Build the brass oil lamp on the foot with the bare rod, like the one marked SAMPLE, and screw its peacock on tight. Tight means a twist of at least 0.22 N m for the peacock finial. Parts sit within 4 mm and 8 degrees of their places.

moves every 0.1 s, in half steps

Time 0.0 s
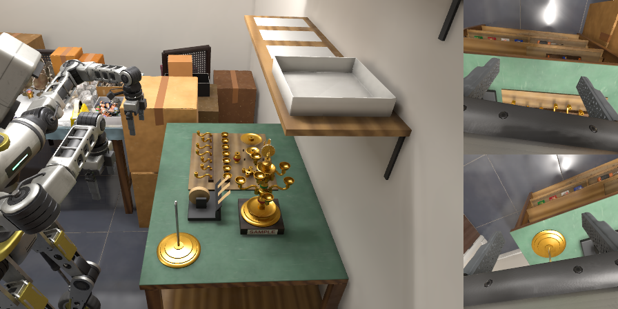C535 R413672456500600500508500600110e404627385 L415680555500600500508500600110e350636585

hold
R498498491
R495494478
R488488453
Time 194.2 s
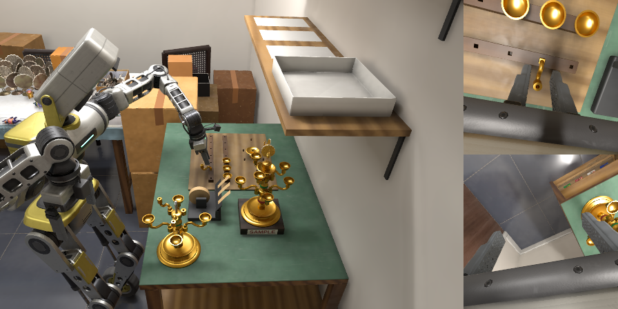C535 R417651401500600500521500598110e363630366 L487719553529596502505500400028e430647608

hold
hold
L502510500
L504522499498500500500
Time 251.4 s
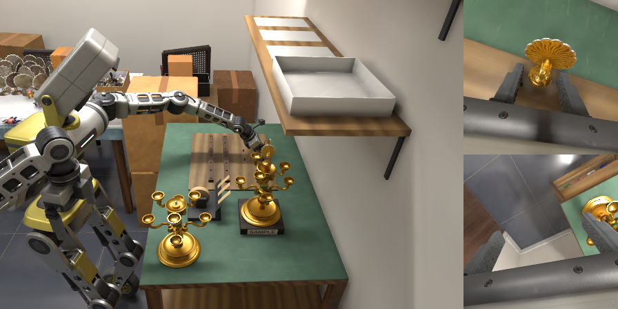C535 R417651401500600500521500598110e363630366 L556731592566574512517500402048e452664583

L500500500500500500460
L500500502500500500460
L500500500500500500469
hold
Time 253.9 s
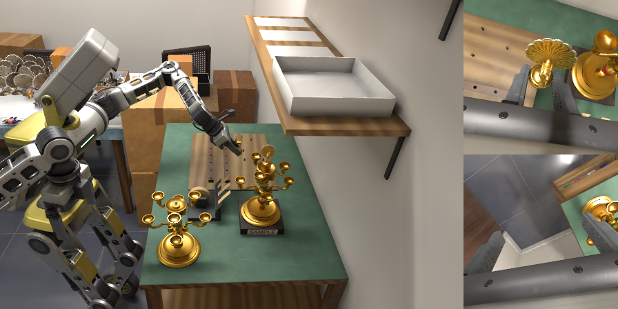C535 R417651401500600500521500598110e363630366 L519688531567574507510501401031e448634587

L447470408500504500500
L447470408
L446472410500504500500
L446472410e519470432
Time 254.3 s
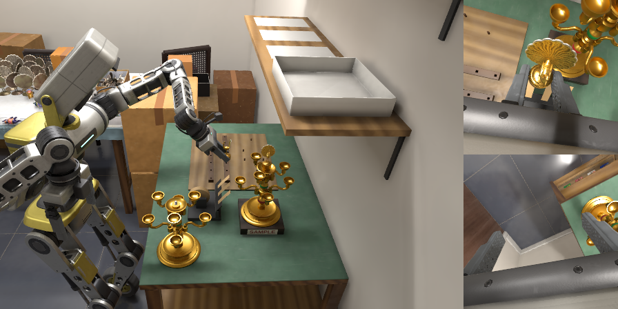C535 R417651401500600500521500598110e363630366 L506680509567574506507501400031e453628575

L447474408500504500500e517468426
L447474408e513472421
L447476408500504500500e510478418
L447476408e504478416
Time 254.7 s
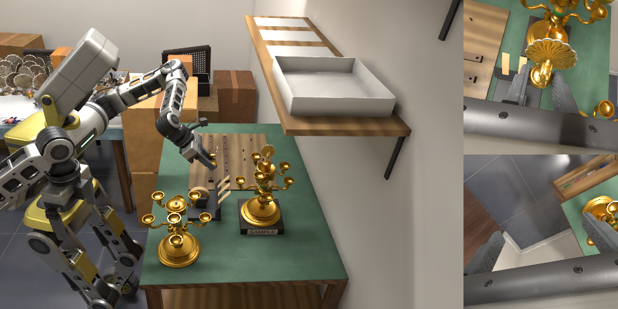C535 R417651401500600500521500598110e363630366 L496675491567574504505501400031e456622558

L447478408498504500500e498478413
L447480408
L447482408500504500500
L447484408
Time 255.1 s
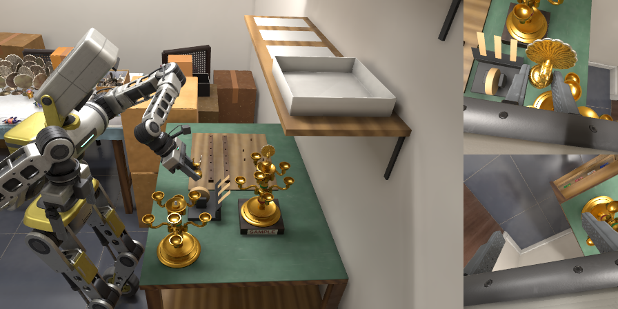C535 R417651401500600500521500598110e363630366 L482671469567574502503501400031e455618538

L447488408500502500500
L448496412
L454504423498502500500
L472514451
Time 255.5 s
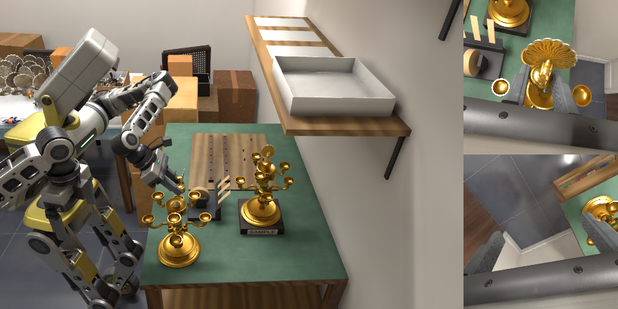C535 R417651401500600500521500598110e363630366 L471670450567574502502501400031e450618519

L488520478
L497516495
L500506500
hold
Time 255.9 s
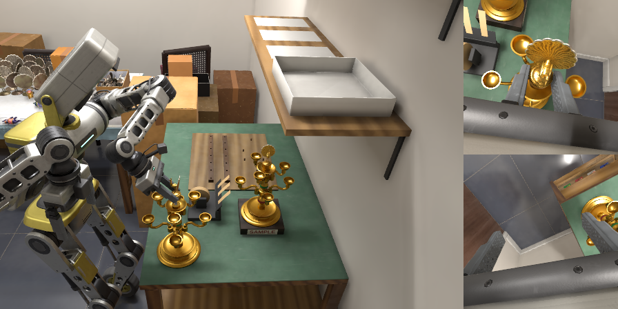C535 R417651401500600500521500598110e363630366 L470673448567574501501500400031e449620516

hold
L500502502
L498506502502500500500
L496510501
L498512500
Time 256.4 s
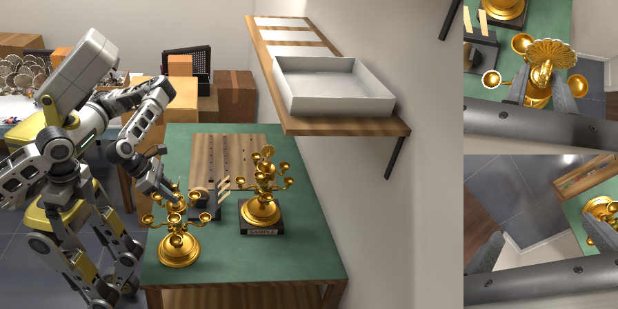C535 R417651401500600500521500598110e363630366 L470674448567574501501501400031e449620516

L498512500
L500510500
L500510500
L500510500
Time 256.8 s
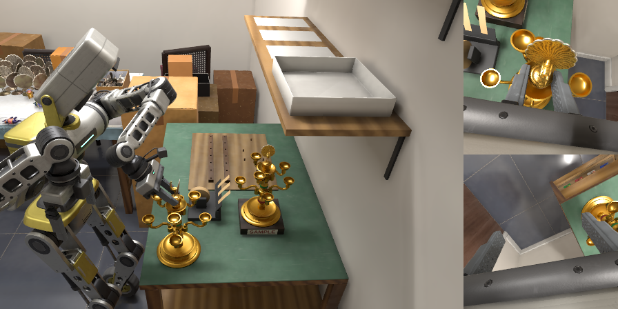C535 R417651401500600500521500598110e363630366 L469676448567574502501501400031e450621515

hold
L500502500500500502500
L500500502
hold
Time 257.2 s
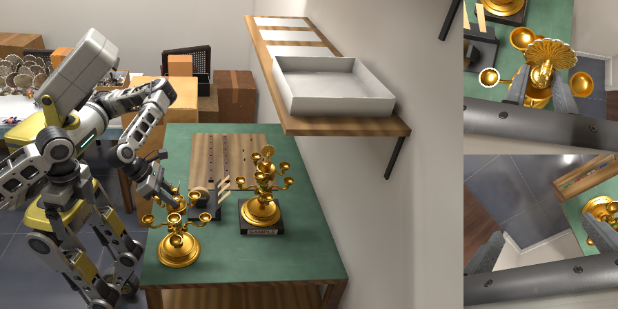C535 R417651401500600500521500598110e363630366 L469677448566575501501501400031e450622516

hold
L500500502500500500513
hold
hold
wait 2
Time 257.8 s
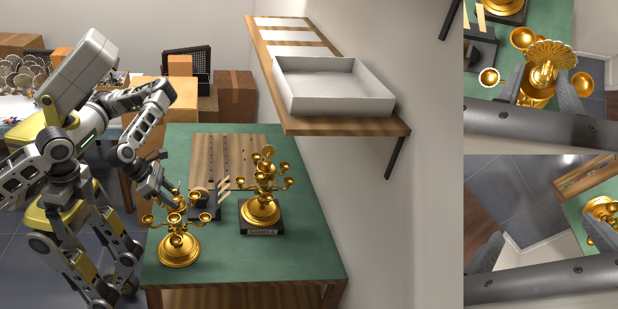C535 R417651401500600500521500598110e363630366 L469677448566575501501500400044e450622516

hold
hold
hold
L490490498
L478476498500502500500
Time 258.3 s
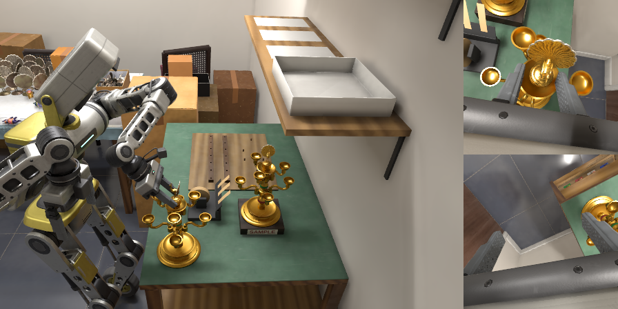C535 R417651401500600500521500598110e363630366 L468676448566575501501500400044e450621516

L462458498501514504500
L454446498502528512504
L455444501503544521500
L462448500506558527500
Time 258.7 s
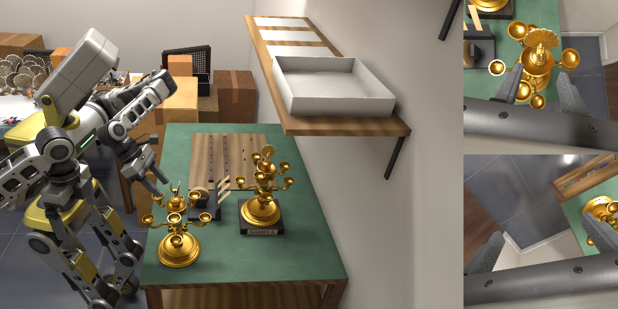C535 R417651401500600500521500598110e363630366 L459665448556582487476501403048e450617522

L466452498509564530500
L468454499513566529500
L472450497518566525500
L480450499520566524500
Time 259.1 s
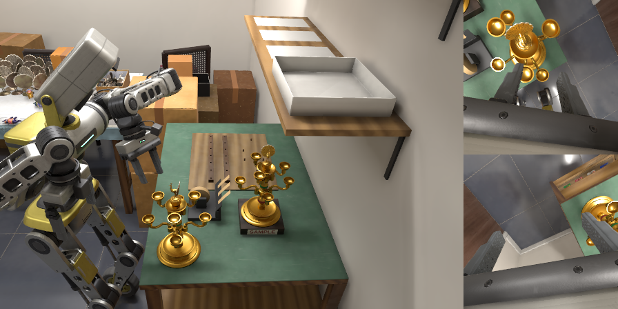C535 R417651401500600500521500598110e363630366 L452654447528593476433501426048e453618529

L500454498523566522500
L524464500525566518500
L543484499526566515500
L551504500528566513500e484504451
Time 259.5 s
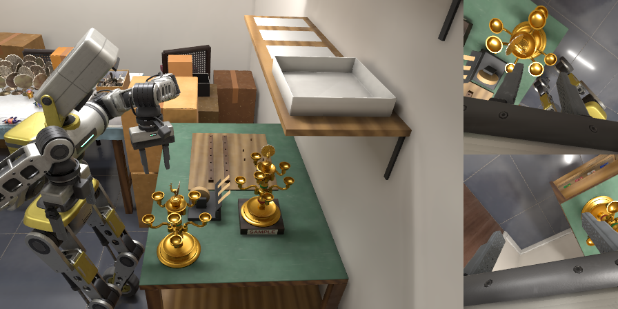C535 R417651401500600500521500598110e363630366 L458648447505599486406500466048e452620523

L557518501527562509500e476492449
L555522501524554504500e474492451
L540526501514534500500e485502467
L522526500506514499500e498510488
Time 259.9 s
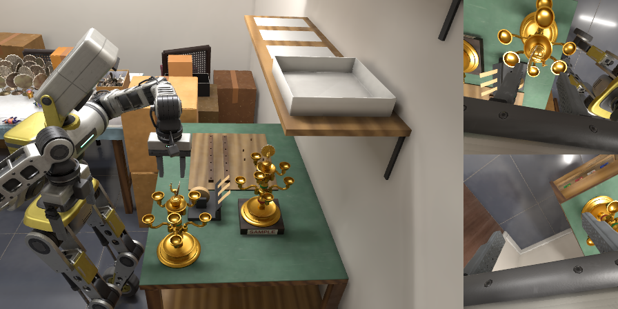C535 R417651401500600500521500598110e363630366 L468653447499600500400499498048e448619514

L510516502502504498500
hold
L500500500
hold
L500502500
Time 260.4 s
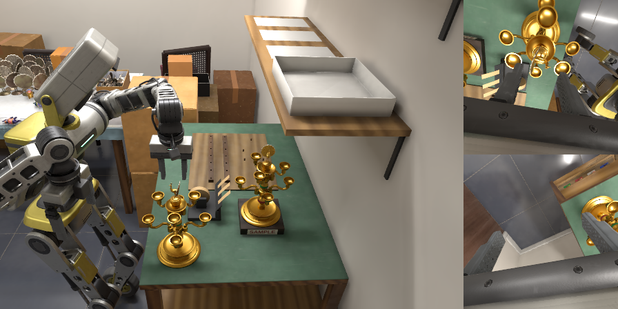C535 R417651401500600500521500598110e363630366 L468655448500600501400500499048e448620513

L502514500498498500500
L502532500498496500500
L502552500
L500566500
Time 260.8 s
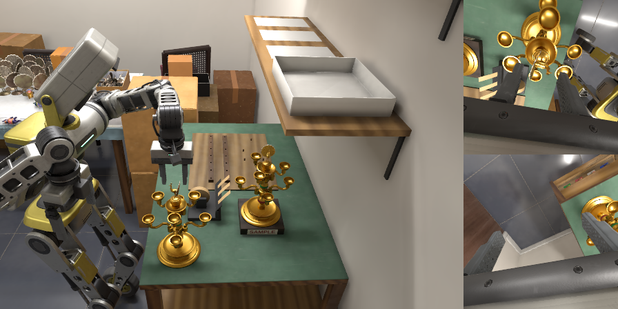C535 R417651401500600500521500598110e363630366 L469661448500600500400500497048e451623516

L500572500
L500568500
L500554500
L500536500
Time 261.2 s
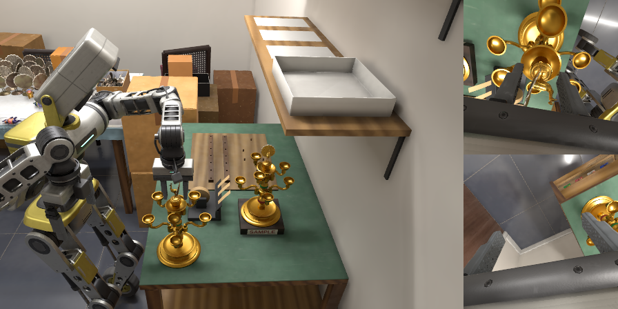C535 R417651401500600500521500598110e363630366 L468675447500600500400500497048e455630518

L500516500
L500504500
hold
hold
L500500500500500500460
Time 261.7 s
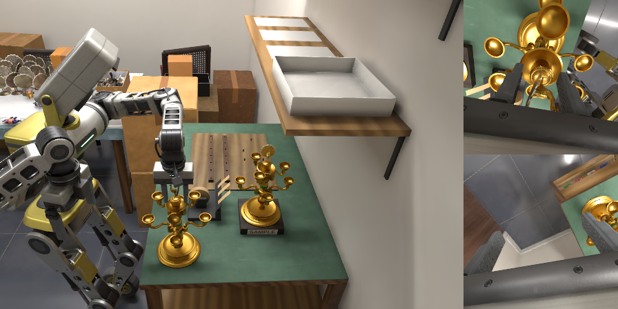C535 R417651401500600500521500598110e363630366 L469677447500600500400500497048e455631518

L500500500500500500460
L500500500500500500460
L504500501500500500490
L502500500500500500490
L502500500500500502490
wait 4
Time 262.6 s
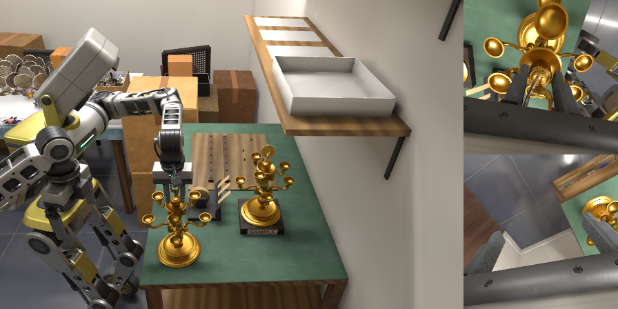C535 R417651401500600500521500598110e363630366 L468677447501600500400501497033e455631518

L502500500500546502500
L502500500500592502500
L502502500500610502500
L502502500500612502500
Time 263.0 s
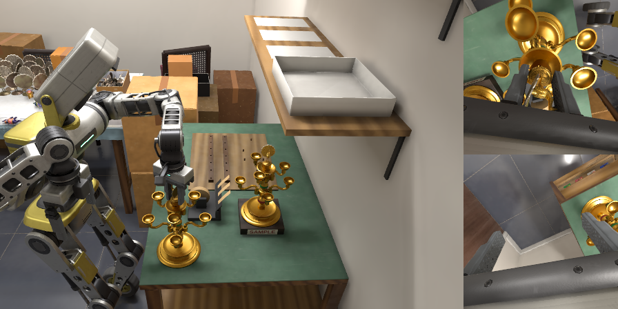C535 R417651401500600500521500598110e363630366 L468677448500600499417501556033e456632518

L502502498500614502500
L502502498500614502500
L502502498500614502500
L502502498500614502500
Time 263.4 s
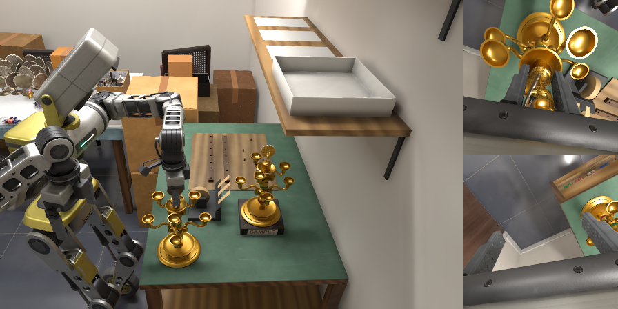C535 R417651401500600500521500598110e363630366 L468678448500600499486501599033e456634518

L502502498500614502500
L502502498500614502500
L500502498500614502500
L500502498500614502500
